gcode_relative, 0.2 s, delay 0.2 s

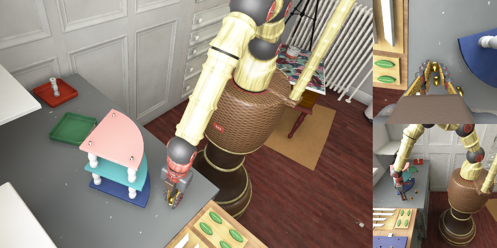R 620 111 802, 0 0 -100, 20 -98 0, 22. Base. Camera 997 371 1628, -59 -41 -70, -67 73 14

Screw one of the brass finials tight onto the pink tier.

G91 G1 X6.3 Y-8.4 Z42.9 A0.3 B0.2 C11.0 S1.2
